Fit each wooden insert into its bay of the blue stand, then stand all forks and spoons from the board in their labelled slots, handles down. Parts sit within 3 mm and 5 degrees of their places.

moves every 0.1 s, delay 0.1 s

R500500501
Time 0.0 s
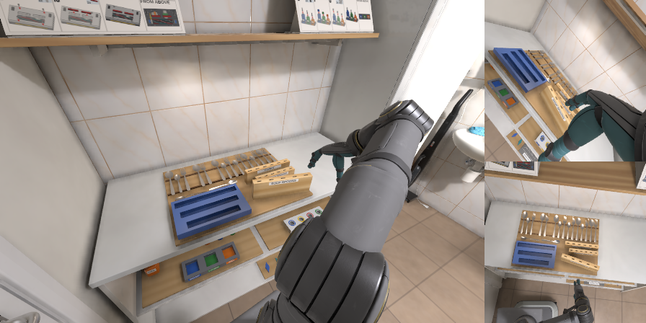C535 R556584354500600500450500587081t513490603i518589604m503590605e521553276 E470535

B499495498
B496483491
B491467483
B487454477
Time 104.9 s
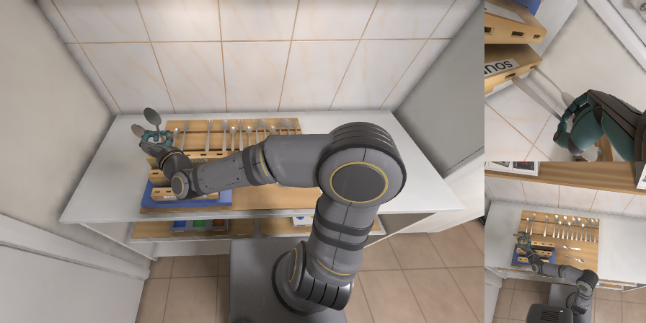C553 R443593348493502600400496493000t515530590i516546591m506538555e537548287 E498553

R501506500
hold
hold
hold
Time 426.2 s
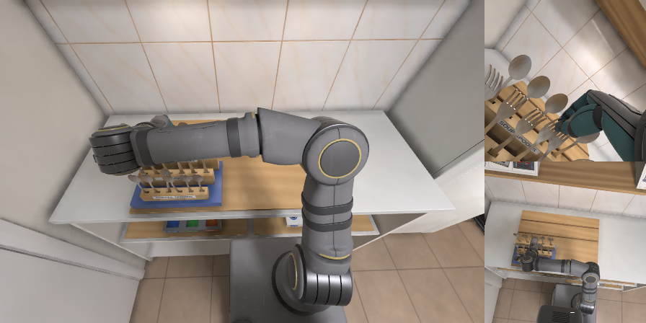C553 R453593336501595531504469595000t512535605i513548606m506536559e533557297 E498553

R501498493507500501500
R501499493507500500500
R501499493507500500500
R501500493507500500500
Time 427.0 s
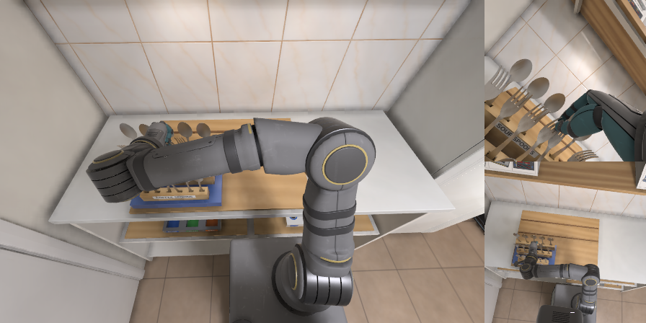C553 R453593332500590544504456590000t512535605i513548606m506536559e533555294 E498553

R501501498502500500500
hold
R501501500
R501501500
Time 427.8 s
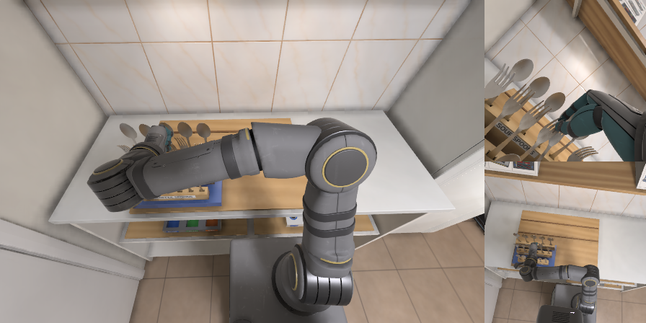C553 R453594331500588547504453588000t512535605i513548606m506536559e532554293 E498553

Rt500501500i500499500
Rt500499500i500499500
Ri500501500
Rt500498500i500502500
Rt500497500i500503500
Rt500497500i499503500
Rt500491500i499506500m500500501
Ri499504500m500500502
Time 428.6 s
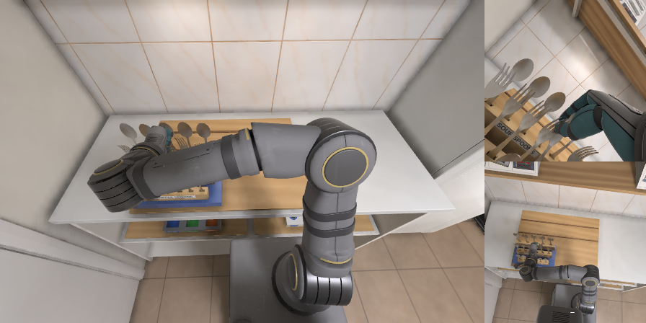C553 R453594331501588547504453588000t512531605i513551606m506536559e532554293 E498553

Ri500502500
Rm500500502
hold
hold
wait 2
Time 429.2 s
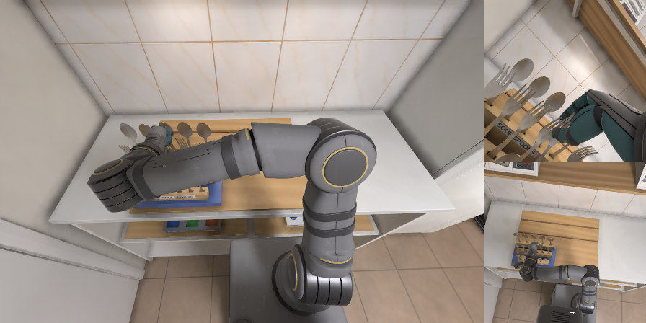C553 R453594331500588547504453588009t512524605i513554606m506536562e532554293 E498553

R501496499t501498500i500502500
R501492497
R501485493t500498500
R502481492
R505483498496500500500
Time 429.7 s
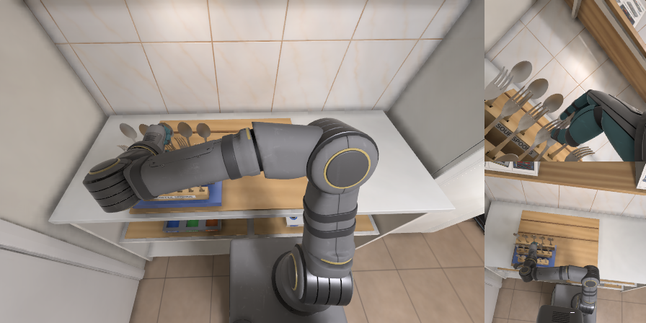C553 R453591330501588547504453588011t513522605i513556606m506536562e533554292 E498553

R509488506492500500500
R513493515487500500500
R516497520485500500500
R515506520487500500500
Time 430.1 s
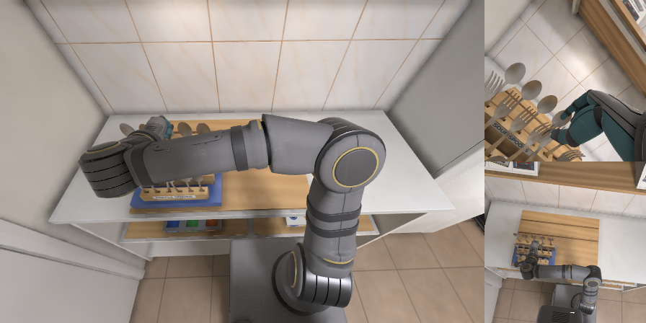C553 R455588331501592539504461592012t513522605i513556606m506536562e535554293 E498553

R511514518491500500500
R507517513495500499500
R504516509
R502510505499500500500
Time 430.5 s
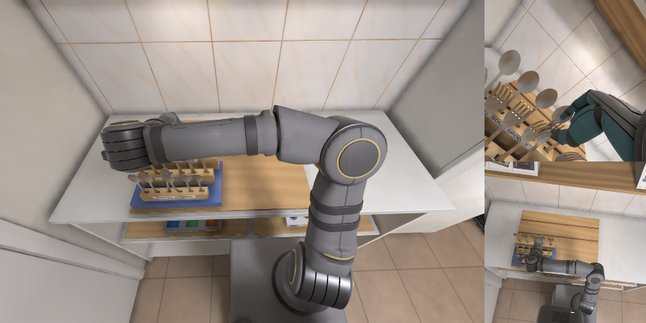C553 R459592336501595530504470595012t513522605i513556606m506536562e538556297 E498553

R501506502
R501502501
hold
hold
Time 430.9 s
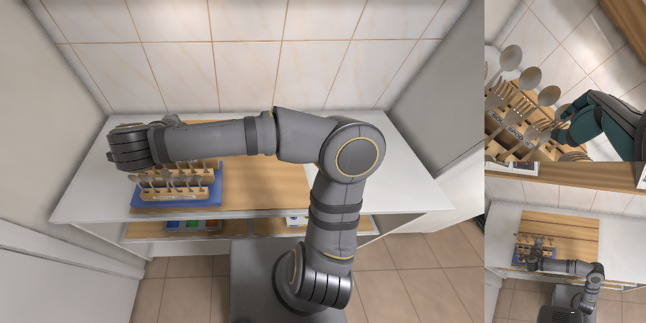C553 R459594337501596530504470595012t513522605i513556606m506536562e539557298 E498553

Rt500504500i500495500
Rt500506500i500493500
R501500501t500506500i500493500
Rt500506500i501493500
Rt500505500i501493500
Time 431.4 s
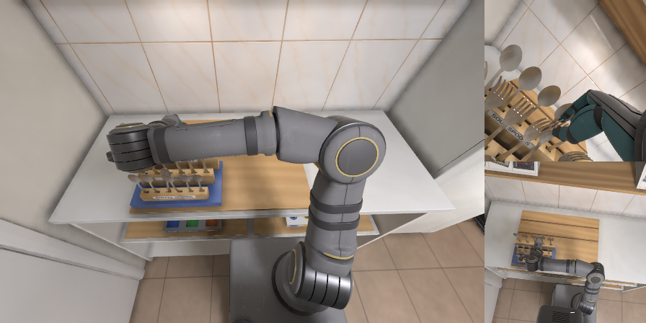C553 R459594337501596530504470595003t513527605i513550606m506536562e539557298 E498553

Rt500505500i501493499
Rt500506500
Rt500503500
Rt501504498i501495498m499500499
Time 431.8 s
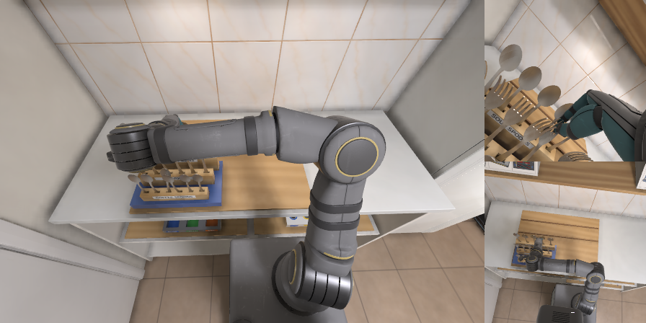C553 R459594337501595530504470595000t513531605i514544606m506536562e539557298 E498553

Rm500500498
Rt500503498
Ri500497499m500500498
hold
hold
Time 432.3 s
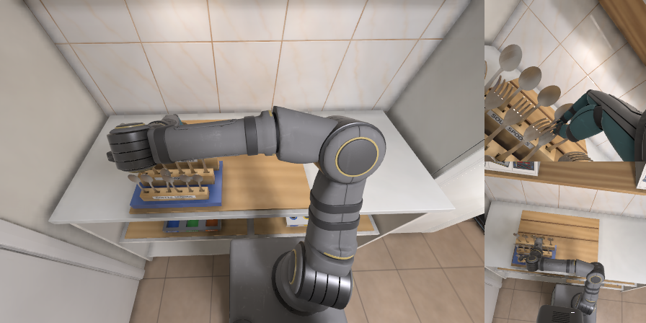C553 R459594337501596530504470595000t513529605i514541605m505536560e539557298 E498553

R501499500
R502498499502500501500
R504497498503500502500
R505497497504500503500
R506497496505500504500
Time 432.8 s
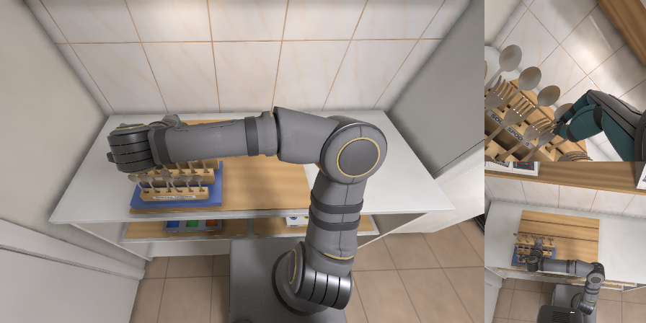C553 R459594337501595531504469595000t513529605i514542605m505536560e539556297 E498553

R506498495506499504500
R506498495507499504500
R507499495507499504500
R507499495506500504500
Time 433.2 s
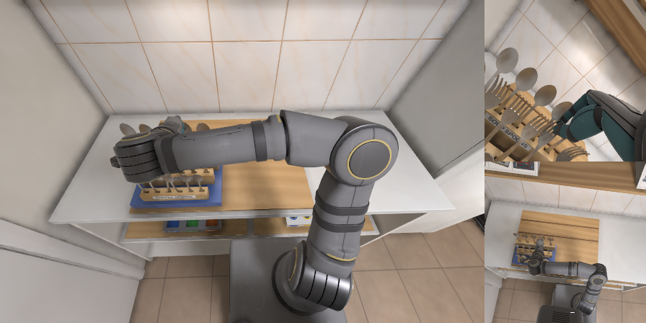C553 R460593335496593536505464593000t513529605i514542605m505536560e542556296 E498553

R506500495505500503500
R505500496504500503500
R504500497504500502500
R504501498503500502500
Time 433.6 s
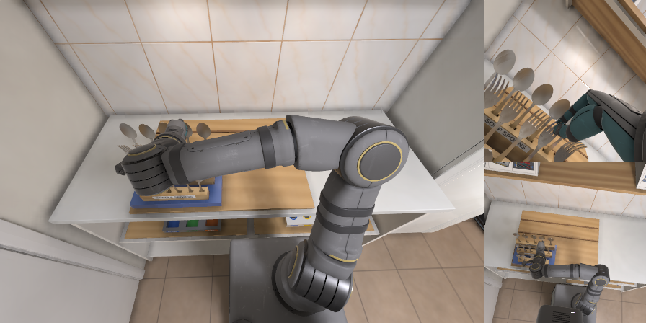C553 R462593334493590542506458591000t512529605i514542605m505536560e545555296 E498553

hold
R502501499
R502501500501500501500
hold
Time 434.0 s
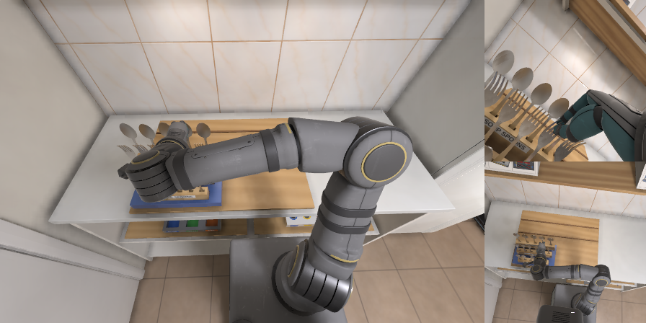C553 R463593333492589544506456590000t512529605i514542605m505536560e546555295 E498553

R501501501
hold
hold
R501500500
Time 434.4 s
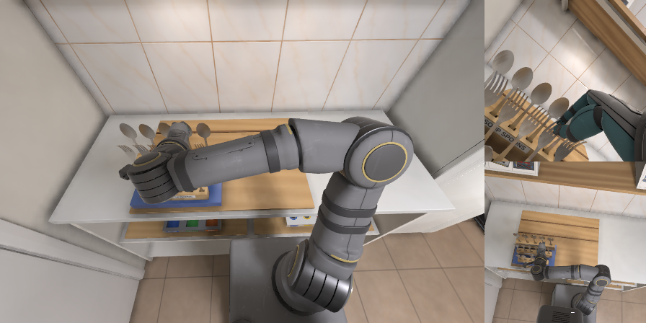C553 R463593333491589545507455589000t512529605i514542605m505536560e546555295 E498553

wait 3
Rt501503500i500499500
Rt500499500i500501500
hold
Rt500498500i500501501
Rt500498500i499503501
Rt500497500i499504501
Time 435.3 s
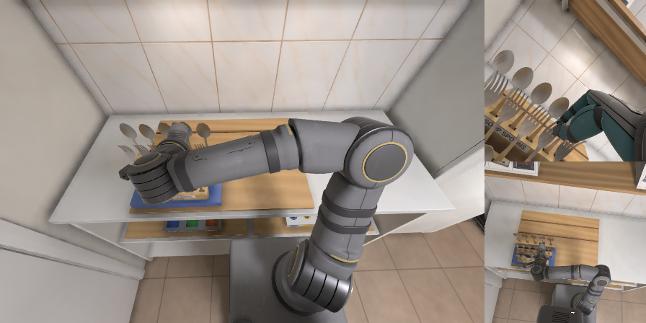C553 R463594333491589545507456589000t512527605i514543605m505536560e546556295 E498553

Rt500493499i498512500m500500501
Ri499512500m500500502
Rt500498499i499508499
Rt501502500m500500502
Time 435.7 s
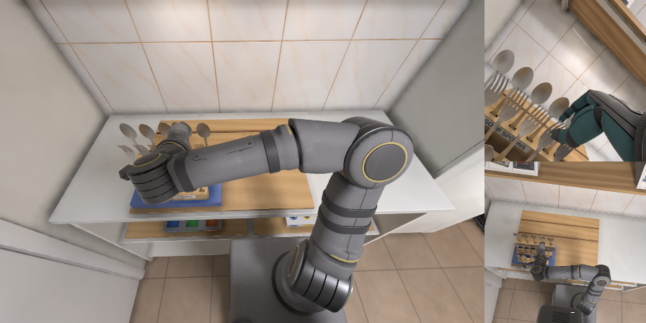C553 R463594333491589545507455589010t512522604i513553606m505536561e546555295 E498553

hold
hold
Rt500501500
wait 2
R501496499
R501492497
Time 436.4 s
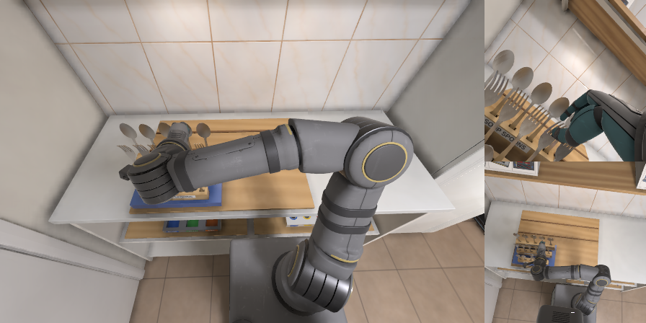C553 R463594333491589545507455589008t513524604i513554605m505536562e546555295 E498553

R502486493
R502483489
R499492478501500502500
R493508467502499504500
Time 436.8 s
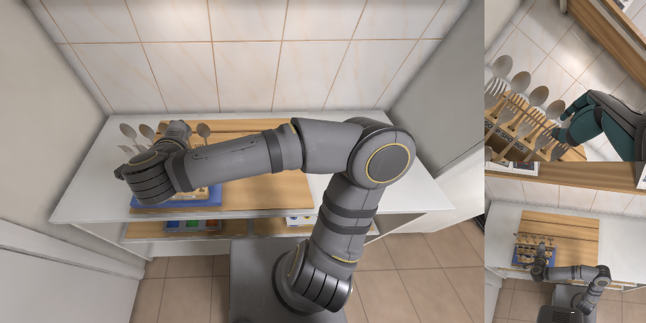C553 R463590331491589545507455589008t513524604i513554605m505536562e546555295 E498553

R482527461502497508500
R473540462502495510500
R470545472501494510500
R472543482501493508500
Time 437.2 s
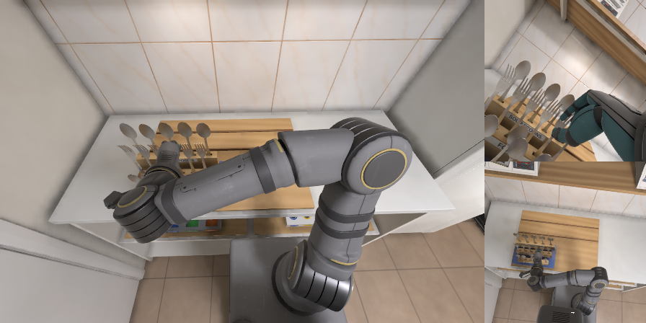C553 R455596317482587547506454588008t513524604i513554605m505536562e541552291 E498553

R480534493
R488525501500497503500
R494515504
hold
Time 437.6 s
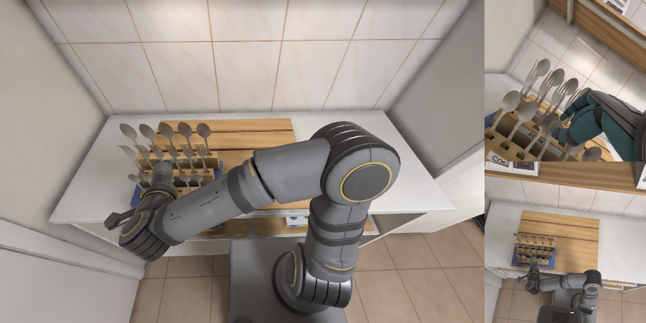C553 R450608317476585547506453588008t513524604i513554605m505536562e535551287 E498553

hold
hold
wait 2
R501499503t500504500i501495500
R502498505
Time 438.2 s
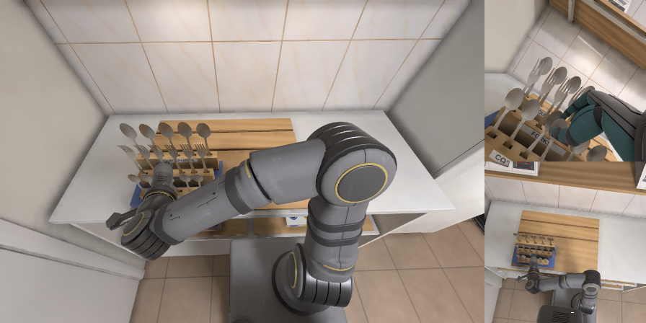C553 R450609318475585546506454588008t513524604i513554605m505536562e534551287 E498553

R502498505t500504500i501495500
Rt500504500i500495500
Rt500504500i500495500
Rt499504500i500495500
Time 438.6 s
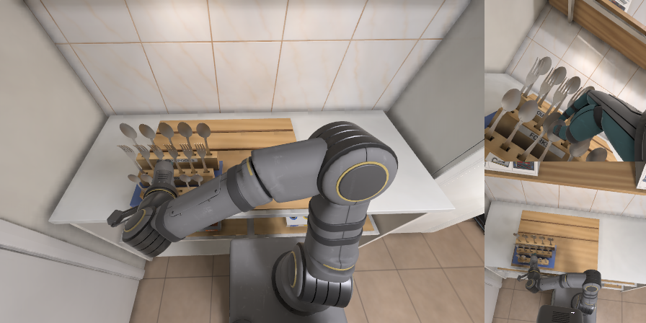C553 R450609319475585546506454588000t513529604i513548606m505536562e534551287 E498553

Rt500504500i501495499
Rt500502500i501497499
Rt501502499i501497499m500500498
hold
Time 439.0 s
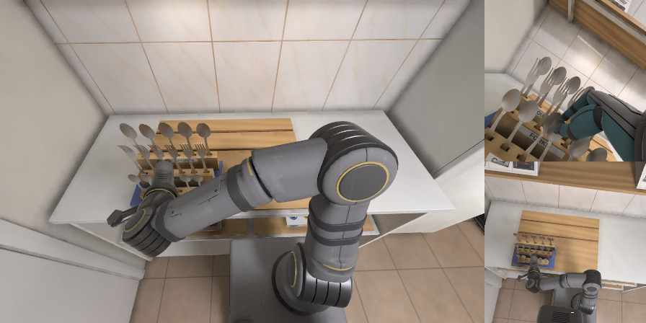C553 R450609319475585546506454588000t513531605i514546606m505536562e534551287 E498553

Rt500502499i500497499m500500498
Rm500500498
hold
hold
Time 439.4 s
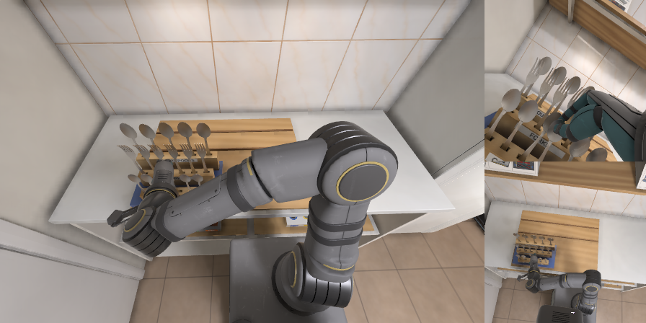C553 R450609319475585546506454588000t513531604i514545606m505536560e534551287 E498553

R501499501500500501500
R502498501501500501500
R503498500502500502500
R504497500502500502500
R504498500503500503500
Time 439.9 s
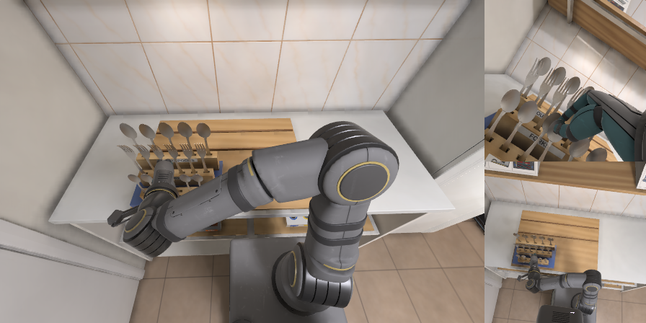C553 R450609319475585547506453588000t513531604i514545606m505536559e535551287 E498553

R505498500503500504500
R505499500503500504500
R505499500503500504500
R505500500503500504500
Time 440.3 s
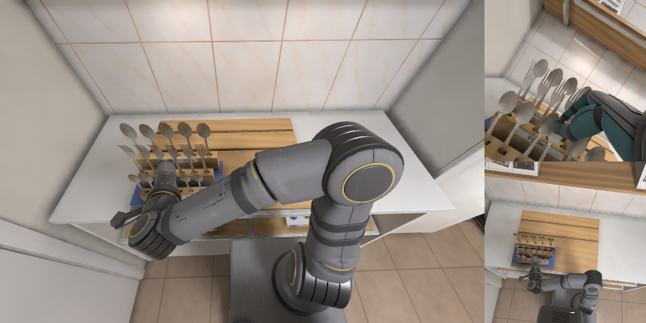C553 R451608319472582549508451587000t513531604i514545606m505536559e536551287 E498553

R505500500503500504500
R505500500503500503500
R504500500
R503501500502500502500
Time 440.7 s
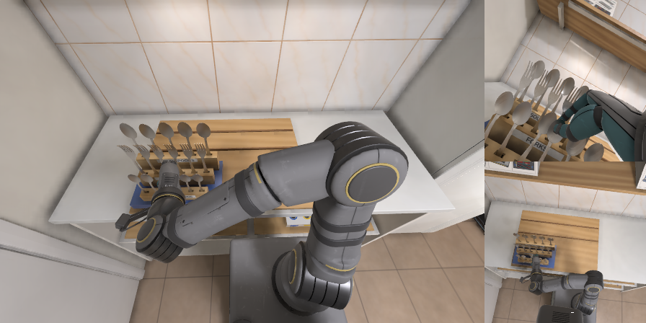C553 R452608319468579552510448585000t513531604i514545606m505536559e537551287 E498553

hold
hold
R501501501
R501501501
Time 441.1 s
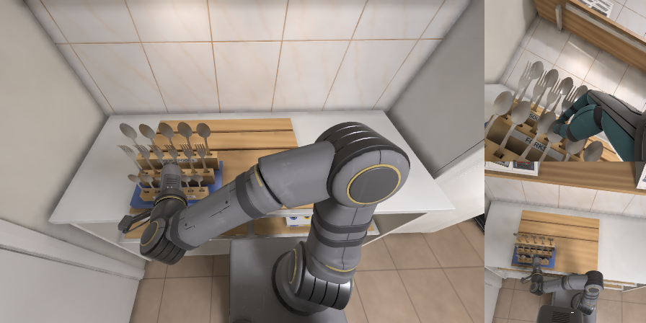C553 R453608318467578553510447584000t513531604i514545606m505536559e537551286 E498553

R501502501
hold
hold
R501500500
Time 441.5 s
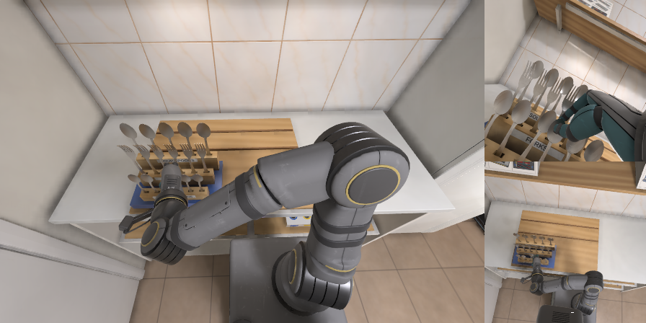C553 R453609319467578553510447584000t513531604i514546606m505536559e536551286 E498553

hold
hold
R502500500500496500500
R502500500500492500500
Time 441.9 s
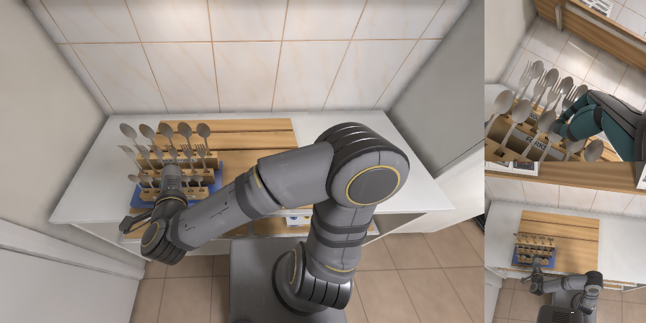C553 R453609318467578553510447584000t513531604i514546606m505536559e536551286 E498553

R503500501500492500500
R502499501
hold
hold
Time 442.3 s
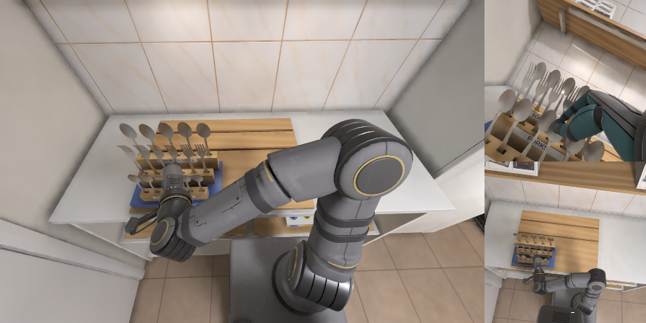C553 R451608316463578550503447585000t513531604i514546606m505536559e538551288 E498553

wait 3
Rt500501500i500499500
Rt500499500i500501500
hold
Rt500498500i500502500
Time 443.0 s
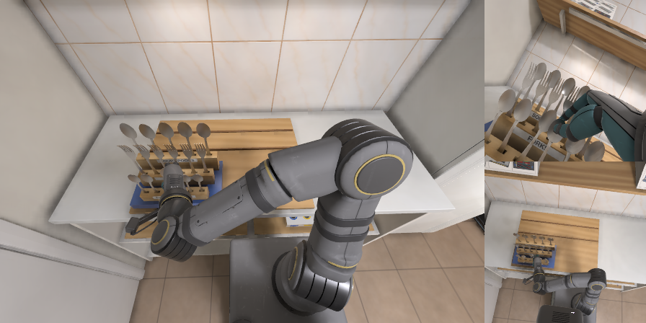C553 R453609318463578551504447585000t513530604i513547606m505536559e540552290 E498553

Rt500497500i500502500
Rt500496500i499504500
Rt500495500i499507500m500500501
Rt500497500i499506500m500500502
hold
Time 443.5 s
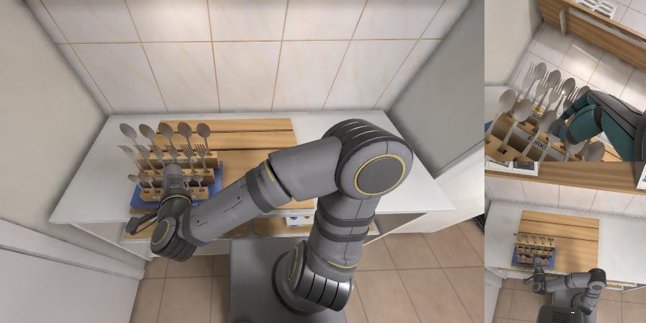C553 R453609318463578551504447585004t513526604i513551606m505536559e540552290 E498553

Rm500500502
hold
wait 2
R502497498
R504493496
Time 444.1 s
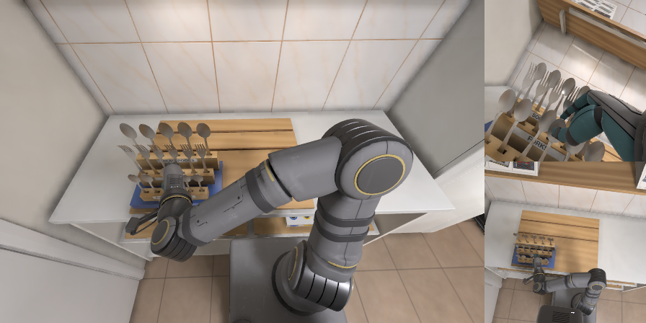C553 R453609318463578551504447585008t513525604i513554606m505536562e540552290 E498553

R507487493
R508484491
R502485496497501495500
R494490504493502490500
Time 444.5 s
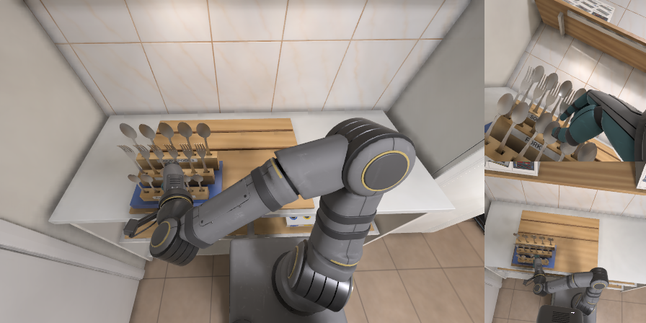C553 R455605316463578551504447585008t513525604i513554606m505536562e543553291 E498553

R486493511490502485500
R482495515487502481500
R483496515486502480500
R484498515485502480500e473502500
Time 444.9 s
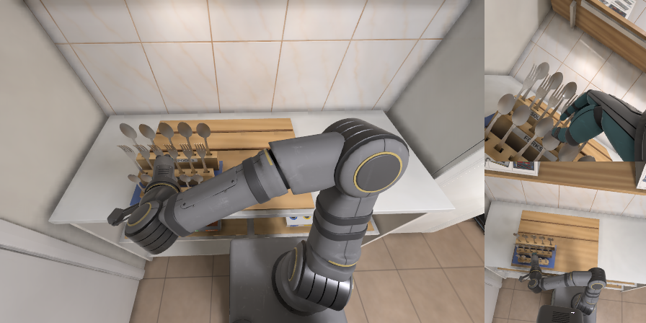C553 R451604318478588543498456590008t513525604i513554606m505536562e540553291 E498553

R488504514487502482500e474505506
R492511513490502486500
R495517511494501491500
R498517508
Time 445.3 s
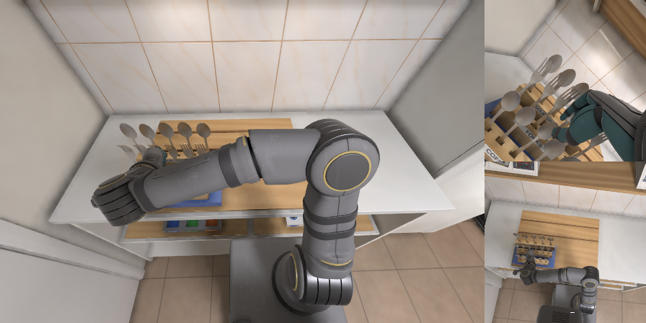C553 R448605322496595531493469595008t513525604i513554606m505536562e532554291 E498553

R500513505
R501507503
hold
hold
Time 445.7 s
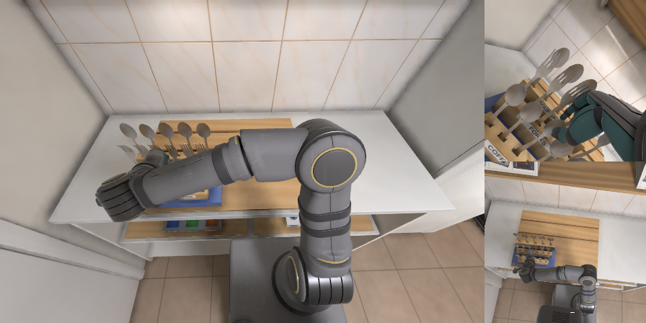C553 R448610324498596529493471595008t513525604i513554606m505536562e530555293 E498553

hold
R501500499t500503500i501495500
R501500497t500505500i501493500
Ri501493500
R501499498t500504500i501493499
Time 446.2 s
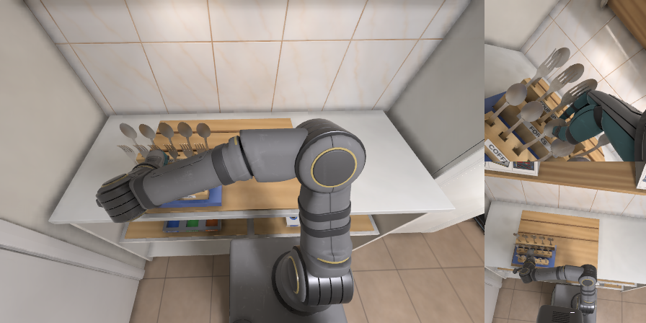C553 R448610323498596529493470595003t513528604i513550606m505536562e529555293 E498553

Rt500504500i501493499
Rt500504500
Rt500502499i500498499
Rt500502499i500498499m500500499
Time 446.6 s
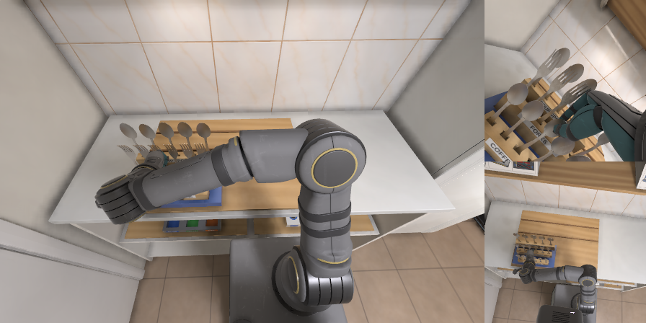C553 R448610323498596529493470595000t513530605i514545606m505536562e529555293 E498553

Rm500500498
hold
Rm500500498
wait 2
R500499500501500500500
R500498499502500499500
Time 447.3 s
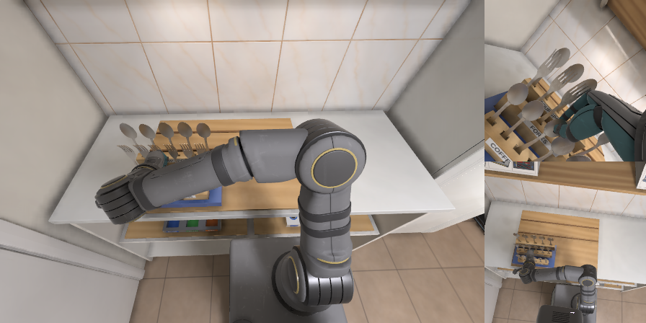C553 R448610323498596529493470595000t513530604i514545606m505537559e529555293 E498553

R499497497504500498500
R498497496506500497500
R497497495507501497500
R496498494508501496500
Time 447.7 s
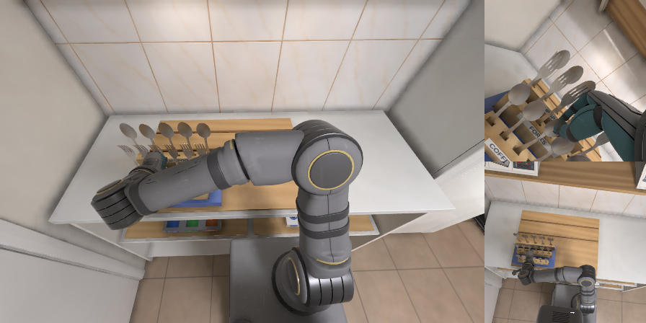C553 R447609322500594534492467594000t513530604i514545606m505537559e528555292 E498553

R496499494509501496500
R496499493509500496500
R496499493509500496500
R497499494508500496500
